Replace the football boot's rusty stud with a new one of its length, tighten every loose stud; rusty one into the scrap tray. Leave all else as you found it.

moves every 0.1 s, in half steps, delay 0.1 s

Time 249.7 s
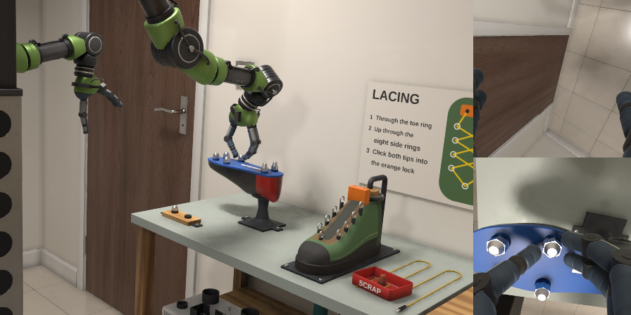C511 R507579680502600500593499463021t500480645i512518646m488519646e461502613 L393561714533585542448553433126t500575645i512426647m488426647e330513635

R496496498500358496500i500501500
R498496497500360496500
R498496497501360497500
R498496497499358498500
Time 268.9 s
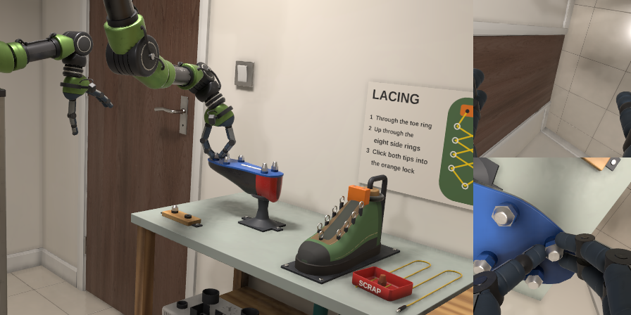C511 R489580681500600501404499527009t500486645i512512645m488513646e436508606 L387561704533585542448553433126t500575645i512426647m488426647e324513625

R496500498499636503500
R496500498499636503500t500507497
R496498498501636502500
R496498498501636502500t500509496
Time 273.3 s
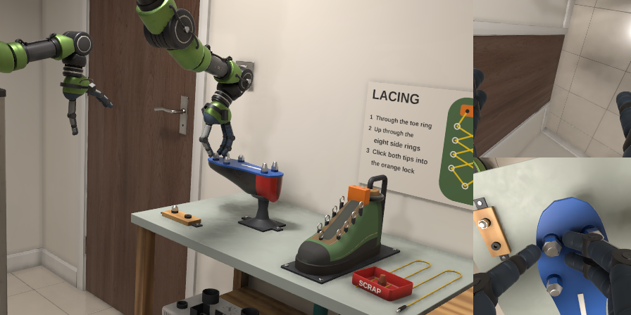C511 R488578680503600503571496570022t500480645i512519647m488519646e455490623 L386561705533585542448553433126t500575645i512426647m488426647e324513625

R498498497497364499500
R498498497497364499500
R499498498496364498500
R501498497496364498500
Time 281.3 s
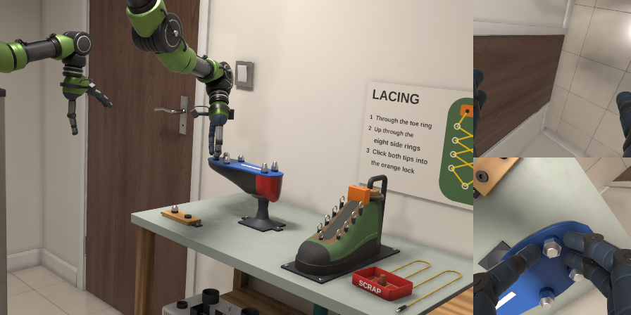C511 R488578681499600503474497597023t500480646i512520646m488519647e448493624 L386561705533585542448553433126t500575645i512426647m488426647e324513625

R500498496498364497500
R501498497498364497500
R499500498501364497500
R499500498501362497500
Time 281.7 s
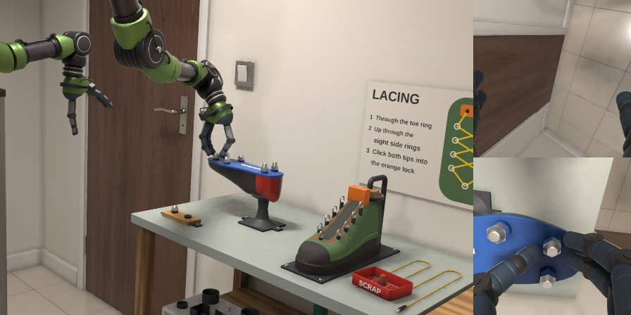C511 R488578681499600500410499544023t500480646i512520646m488519647e439504613 L386561705533585542448553433126t500575645i512426647m488426647e324513625

R498500497502364499500
R501502497502368499500
R501504497502376499500
R502504499503410498500
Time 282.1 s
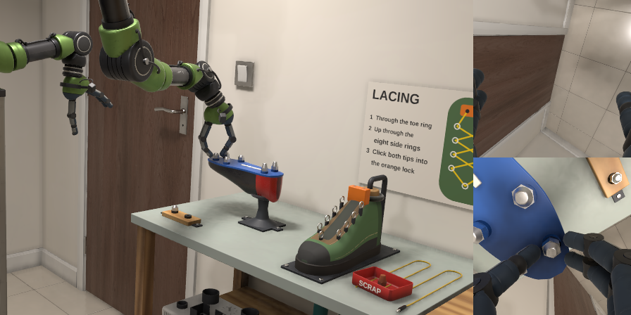C511 R488579681499600499407499463023t500480646i512520646m488519647e434511599 L386561705533585542448553433126t500575645i512426647m488426647e324513625

R500502500503452498500
hold
hold
R499498498
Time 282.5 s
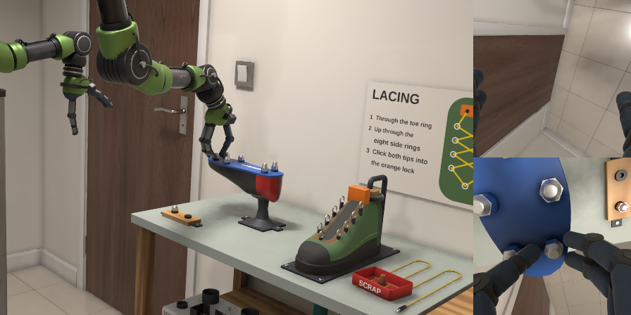C511 R488579681500600500423500437023t500480646i512520646m488519647e433513595 L386561705533585542448553433126t500575645i512426647m488426647e324513625

Rt500503500i500498500m500497500
R499500498500502500500t500505500i500496500m500495500
R499504498500504500500t500505500i500496500m500495500
R499506498500506500500i500496500m500496500
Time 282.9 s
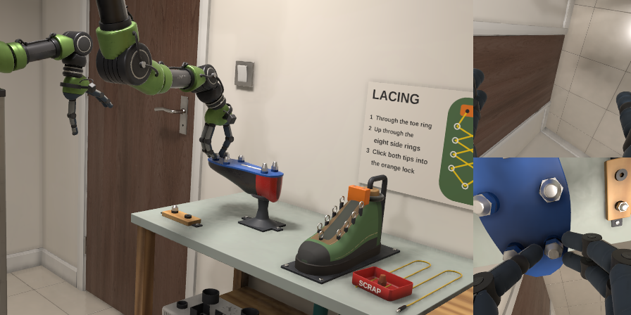C511 R488579681500600500422500437017t500483646i512517646m488516647e433513595 L386561705533585542448553433126t500575645i512426647m488426647e324513625

R499504498500506500500t500502499i500499500m500498499
R499502498500512500500t500506497i500497499m500496498
R498500497500524500500t500509496i500495498m500493497
R498500497500546500500t500509496
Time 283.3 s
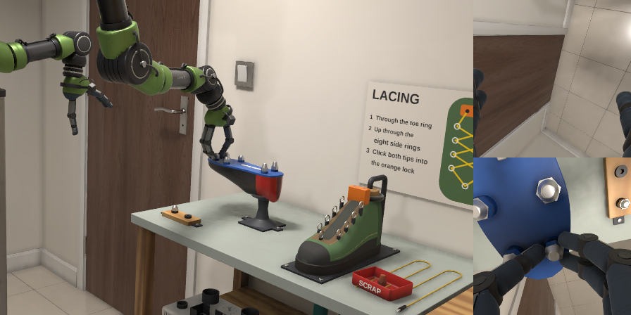C511 R489580681500600500419500442011t500485645i512514646m488514646e433512595 L386561705533585542448553433126t500575645i512426647m488426647e324513625

R498498497500568500500t500509497i500495498m500493498
R498498497498594501500
R497498495498616501500m500496499
R497498495500630500500
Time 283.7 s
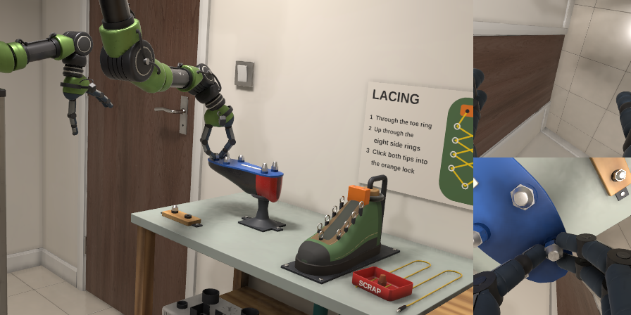C511 R489580681499600500402499483008t500486645i512513645m488511645e434511599 L387561705533585542448553433126t500575645i512426647m488426647e324513625

R497498495499634498500
R497498495498636501500
R495498496498636501500
R495498496499636503500
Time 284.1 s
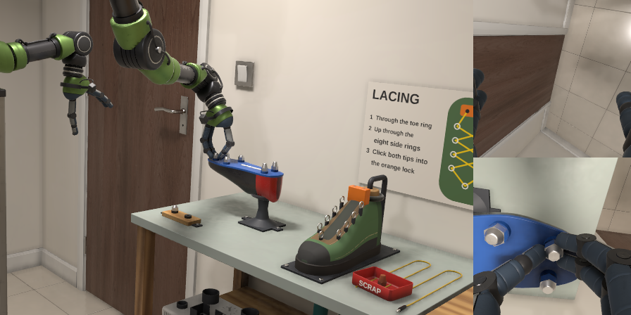C511 R489581681500600502420499561008t500486645i512512645m488511646e438504613 L387561704533585542448553433126t500575645i512426647m488426647e324513625

R495498496502634503500
R496498498502634503500
R494498499502636503500
R494498499501636502500
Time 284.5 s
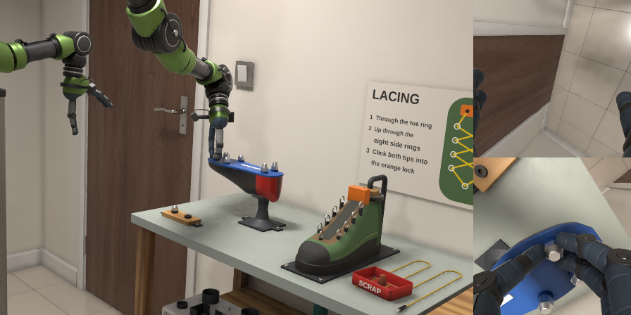C511 R488581680500600503491497600008t500486645i512512645m488511646e447493624 L386561704533585542448553433126t500575645i512426647m488426647e324513625

R496498500501636502500
R496498500501636502500
R497498502501636502500
R497498502500636504500
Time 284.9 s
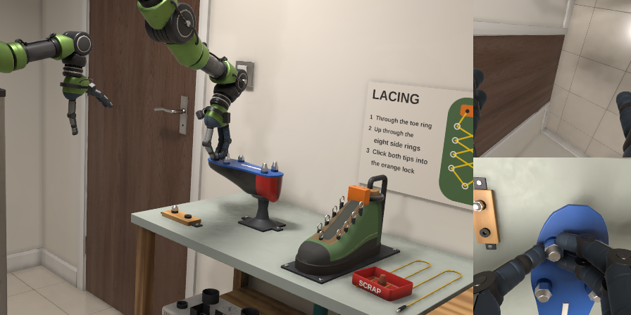C511 R488581680503600502568496574008t500486644i512512645m488511646e455487627 L386561704533585542448553433126t500575645i512426647m488426647e324513625

R498498501500634504500
R499498503501634506500
R501498502503636505500
R501498502505636504500
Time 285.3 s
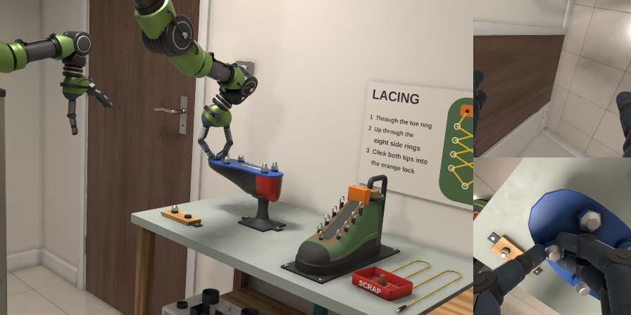C511 R488581681502600499600498500008t500487644i512513645m488511646e455494618 L386561704533585542448553433126t500575645i512426647m488426647e324513625

R501498502504636502500
R500498500503636501500
R502498499503636501500
R502498499503634501500
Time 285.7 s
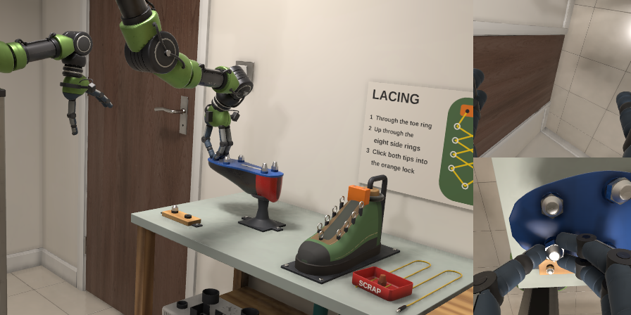C511 R488581681500600499567499426008t500487644i512513645m488511646e447505604 L386561705533585542448553433126t500575645i512426647m488426647e324513625

R502498499502632499500
R501498497503616498500
R501498497503592498500
R501498497503558498500i500494498m500495498
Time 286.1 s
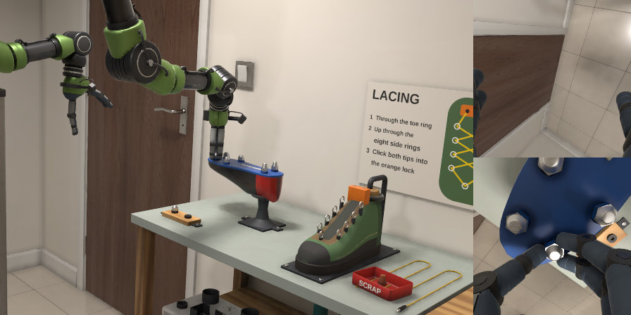C511 R488581681499600499496499400008t500487645i512513645m488511646e438511595 L386561705533585542448553433126t500575645i512426647m488426647e324513625

hold
hold
Ri500496498m500496499
Ri500495498
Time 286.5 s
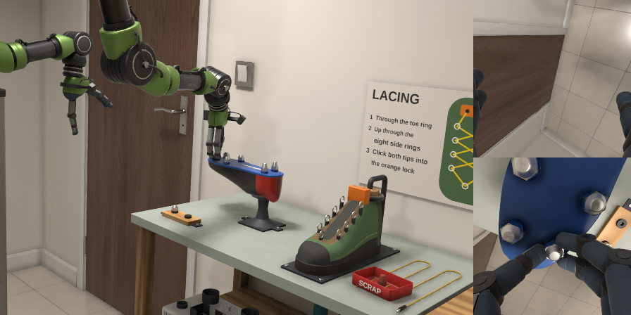C511 R488581681500600501478500402008t500487645i512512645m488511646e436513593 L386561705533585542448553433126t500575645i512426647m488426647e324513625

hold
Rt500503499i500498499m500498499
R500496496500496500500t500499500i500501500m500501500
R498494497500490500500t500498500i500502500m500502500
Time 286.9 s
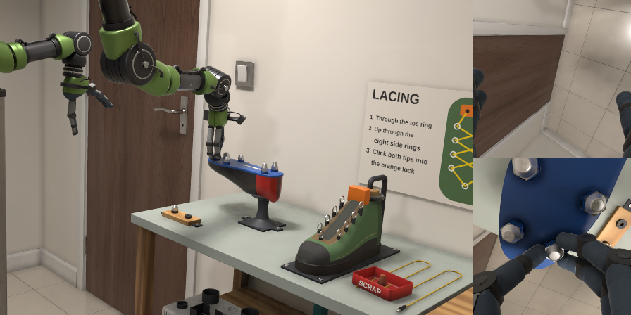C511 R488581681500600500478500402009t500486645i512513645m488512646e436513593 L386561705533585542448553433126t500575645i512426647m488426647e324513625

R499492498500478500500t500497500i500503500m500503500
R499490498500448500500t500497500i500504500m500504500
R499488498500412500500
R499490498500386500500i500501500
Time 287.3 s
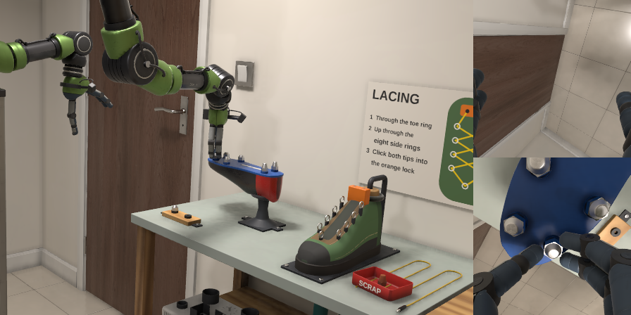C511 R488579681500600500499500400016t500482645i512516645m488515646e437512594 L386561704533585542448553433126t500575645i512426647m488426647e324513625

R499494498500376500500i500499500
R499496498500374500500t500499500i500500501m500502500
R497498499501374502500i500501501m500503500
R499496498500374500500t500498500i500502501
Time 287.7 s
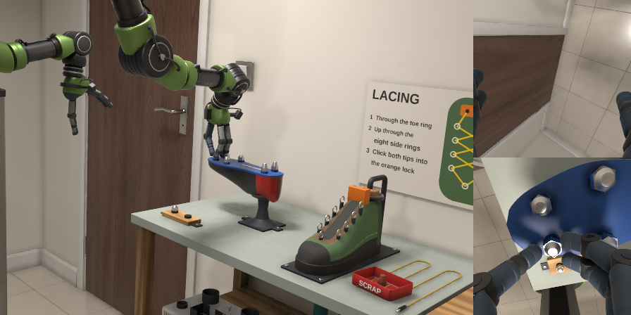C511 R488579681501600499568499427019t500481645i512517646m488517646e444508601 L387561705533585542448553433126t500575645i512426647m488426647e324513625

R497496499500372500500
R496496498499372498500i500502500
R496498498499374498500
R498498497501374497500i500501500
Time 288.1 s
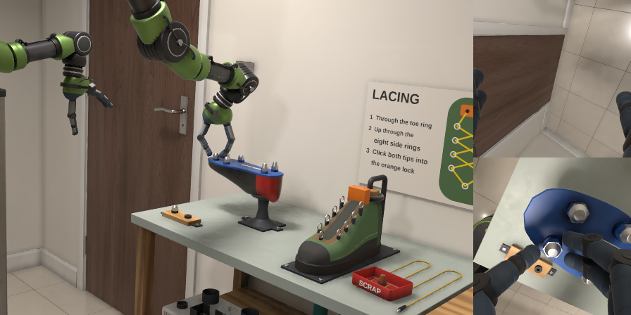C511 R488579681502600500600498497022t500479645i512519646m488519646e453499613 L386561705533585542448553433126t500575645i512426647m488426647e324513625

R498496497501374497500
R498496497501374497500
R498496497499374498500
R498498497499374498500
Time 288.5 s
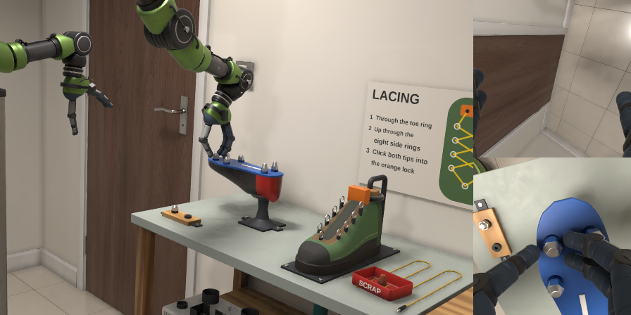C511 R488579681503600503573496568023t500479645i512519646m488519646e455490623 L386561705533585542448553433126t500575645i512426647m488426647e324513625

R500498496498374501500
R501502497497374499500
R501504497497376499500
R498504497497408499500
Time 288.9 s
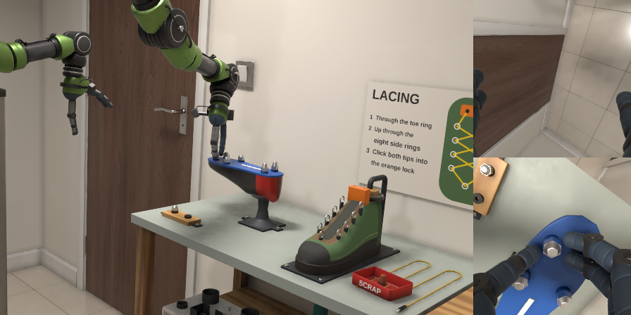C511 R488579681500600503504497600023t500479645i512519646m488519646e451490626 L386561705533585542448553433126t500575645i512426647m488426647e324513625

R498500497497450499500
hold
hold
hold
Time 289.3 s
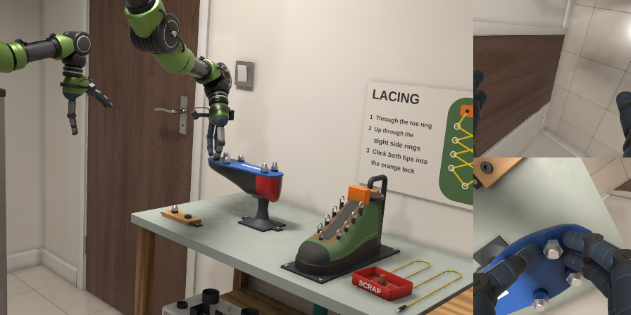C511 R488579680499600502472498596023t500479645i512519646m488519646e447494624 L386561705533585542448553433126t500575645i512426647m488426647e324513625

R499502498502504499500t500502500i500498500m500499500
R499504498t500504500i500496500m500496500
R498506497500506500500i500496500
R499502498500508500500t500504500i500496500m500496500
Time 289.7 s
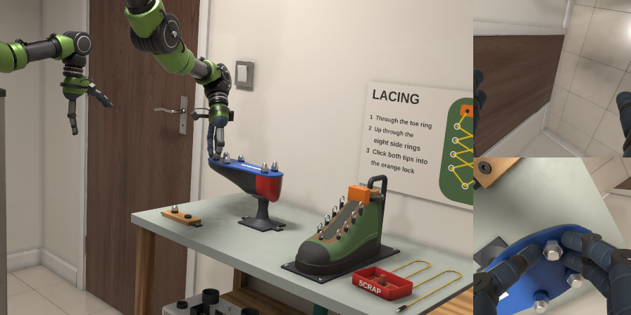C511 R488580680500600502474498597018t500482645i512517646m488517646e447494624 L386561705533585542448553433126t500575645i512426647m488426647e324513625

R499500498500516500500t500501500i500499500m500501500
R499498498503528501500t500504498i500498499m500499499
R499498498503550501500t500507497i500496498m500496498
R499500498503572501500t500509496i500494498m500494498
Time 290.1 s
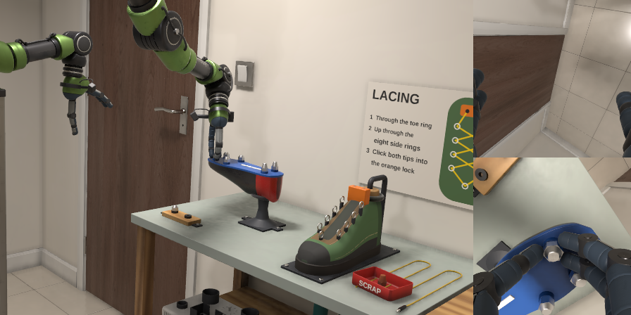C511 R488581680500600503486497599014t500484645i512514646m488515646e448492625 L386561705533585542448553433126t500575645i512426647m488426647e324513625

R497498499503596501500t500509497m500494499
R497498499502614499500
R497496499500624500500
R497498499499628503500t500508497i500497499m500494498
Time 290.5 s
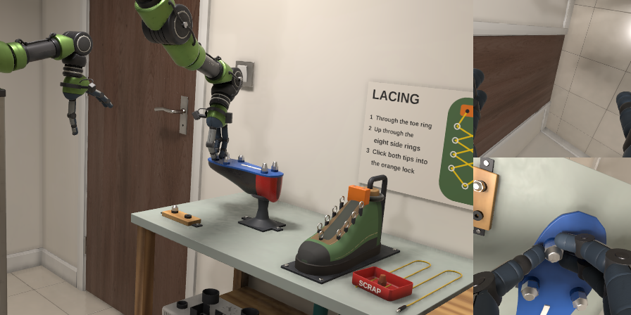C511 R488581680502600503544496590009t500485644i512511645m488513646e453488627 L386561704533585542448553433126t500575645i512426647m488426647e324513625

R498498501499628503500
R498498501500628504500i500496499
R500498500500626504500
R500498500500626504500
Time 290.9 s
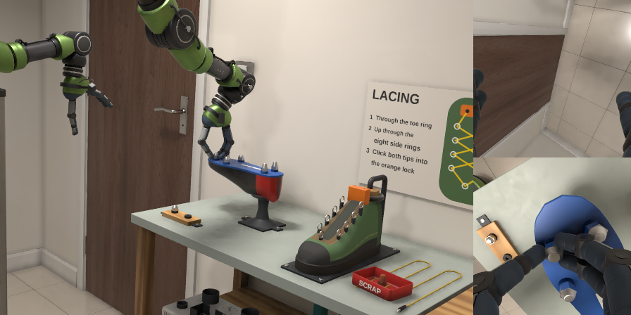C511 R488581681503600500595497531009t500486644i512511645m488513646e456490622 L386561705533585542448553433126t500575645i512426647m488426647e324513625

R500498500502626503500
R499498498502628503500
R499498498504628502500
R499498498501628502500
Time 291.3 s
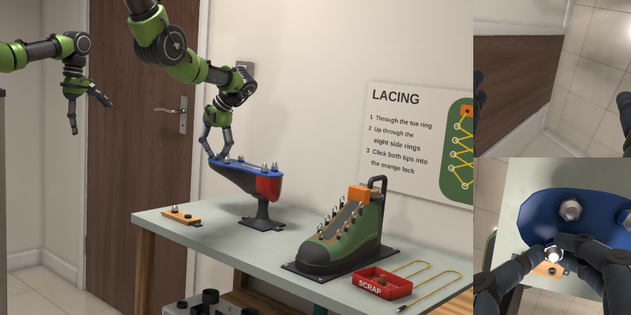C511 R488581681501600499589499455009t500486644i512511645m488513646e452501610 L386561705533585542448553433126t500575645i512426647m488426647e324513625

R499498498501626502500t500507498i500498499m500495498
R499498498500622500500t500506499i500499500m500496499
R499498498502606499500t500507498m500495498
R499498498502582499500t500508497i500497499m500494498
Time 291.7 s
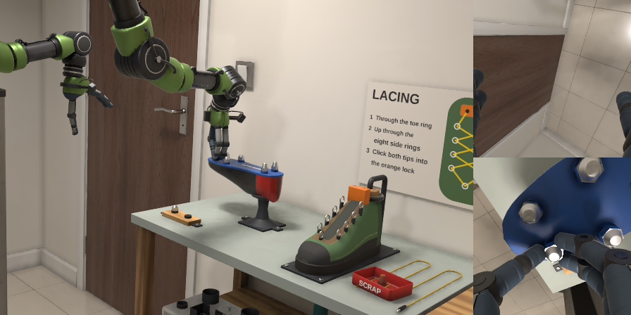C511 R488581681500600499533499405009t500486645i512511645m488514646e442509599 L386561705533585542448553433126t500575645i512426647m488426647e324513625

R499498498502550499500m500493497
Rt500508497i500495498m500492497
hold
hold
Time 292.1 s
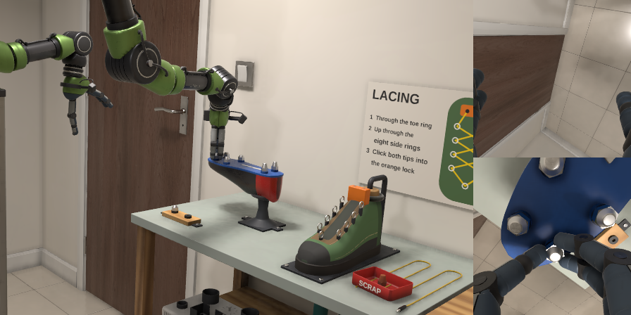C511 R488581681500600500503500400008t500487644i512511645m488513646e438512595 L387561705533585542448553433126t500575645i512426647m488426647e324513625

hold
R496498498500498500500t500504499i500498499m500496499
R496496498500496500500t500501500i500501500m500500501
R496494498500488500500t500499500i500502500m500502500
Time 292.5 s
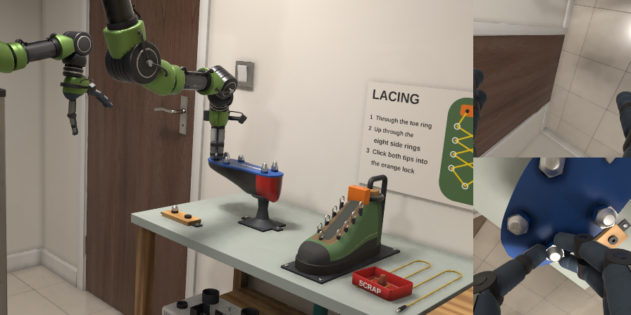C511 R488580681500600500504500400008t500486645i512511645m488514646e438512595 L387561705533585542448553433126t500575645i512426647m488426647e324513625

R496492498500474500500t500497500i500503500m500503500
R498492497500446500500t500496500i500504500m500504500
R498494497500420500500m500503500
R499496498500402500500m500501500
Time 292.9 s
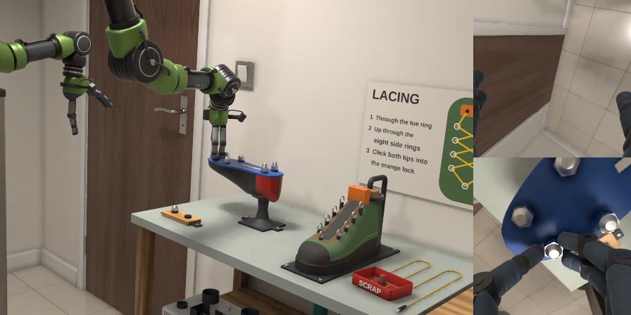C511 R488580681500600500526500403016t500483645i512515646m488517646e439511596 L386561704533585542448553433126t500575645i512426647m488426647e324513625

R497498499500394500500t500499500i500503500
R499498498500394500500t500498500m500501500
R499498498500400500500i500503500
R499498498499430503500i500502501
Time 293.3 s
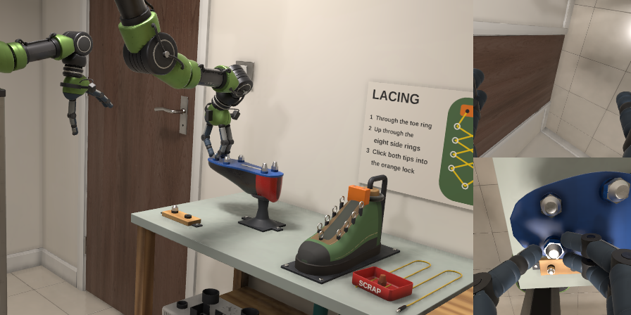C511 R488580681501600500579499438020t500481645i512517646m488518646e447506603 L387561705533585542448553433126t500575645i512426647m488426647e324513625

hold
R498498497500490500500
R498498497m500501500
hold
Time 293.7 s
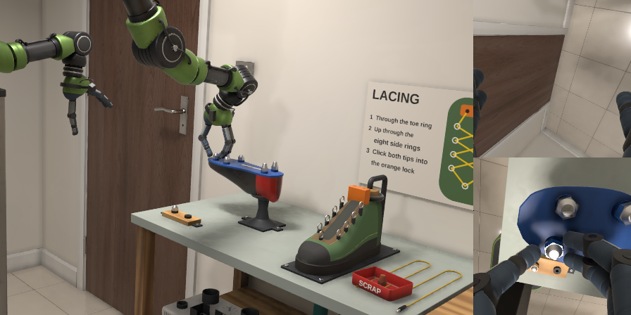C511 R488580681500600500591500458022t500480645i512519647m488519646e451502608 L386561705533585542448553433126t500575645i512426647m488426647e324513625

hold
R499502498500484500500t500503500i500496500m500497500
R500504496500470500500t500504500i500495500m500496500
R500504496500468500500i500495500
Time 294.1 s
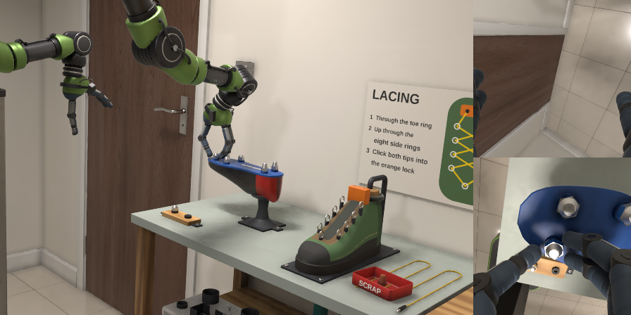C511 R488580681500600500593500462019t500481645i512518647m488518646e451502608 L386561704533585542448553433126t500575645i512426647m488426647e324513625

R498504497500478500500t500504501i500495500m500496501
R498502497t500504501i500495500m500496501
R498498497499496498500t500499500i500499500m500495500
Rt500507497i500494498m500495498
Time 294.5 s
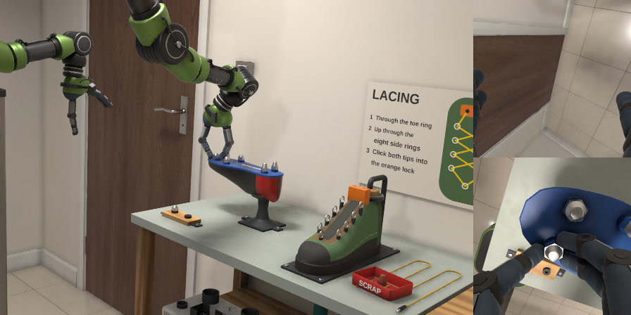C511 R488581681500600500597500475011t500485646i512513647m488514647e453500611 L386561705533585542448553433126t500575645i512426647m488426647e324513625

Rt500514493i500489495m500491495
R499500498500510500500t500517492i500486494m500490495
R499498498501520502500t500519490i500483492m500489495
R501498497501532502500t500518491i500484493m500491496
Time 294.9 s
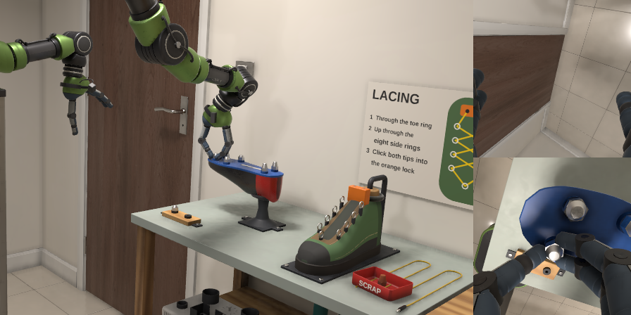C511 R488581681501600500596499472007t500487644i512512646m488510645e452500611 L386561705533585542448553433126t500575645i512426647m488426647e324513625

R501496497501540502500t500516493i500485494m500492497
R498496497500546500500t500517492i500485493m500491496
R498496497500548500500t500520490i500483492m500489495
R498498497500550500500t500522489i500481491m500486494
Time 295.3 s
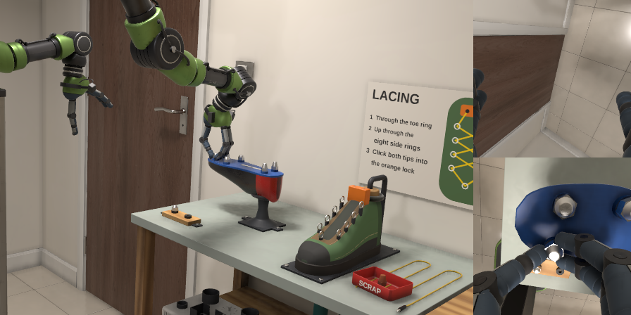C511 R488581681500600500586500450006t500487644i512512646m488511645e450503607 L386561705533585542448553433126t500575645i512426647m488426647e324513625

R498498497501550502500t500523488i500480490m500485493
R497498495501550502500m500484493
R497498495501550502500m500483492
R497498495501550502500
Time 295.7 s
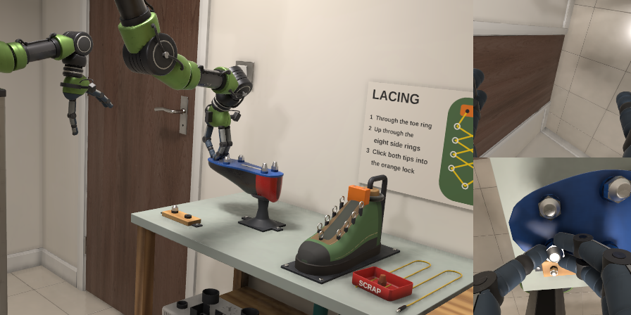C511 R488581681501600500568500427006t500488644i512510646m488512646e446506603 L386561705533585542448553433126t500575645i512426647m488426647e324513625

R496498493501548502500
R494498494499534503500i500484492
hold
Ri500485492m500479491
